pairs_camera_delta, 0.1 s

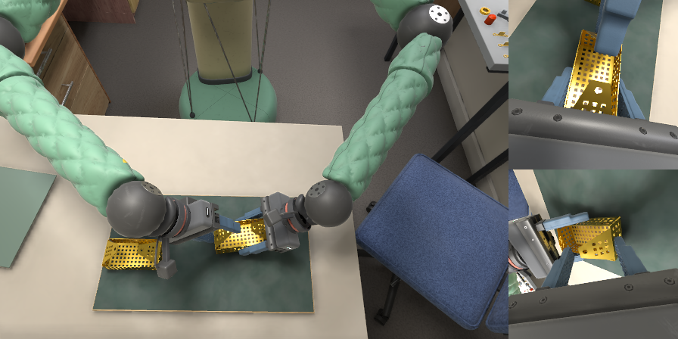R -67 130 657, 56 33 76, -82 37 44, 60. L -23 146 699, -78 39 49, -14 -87 48, 58. Camera 723, 3 -48 -88

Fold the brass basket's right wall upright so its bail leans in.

R: position x=-2 y=-3 z=-7 grip=-1 | L: position x=-1 y=+0 z=+1 rotation rx=+0.1 ry=+0.1 rz=+0.0 grip=-2
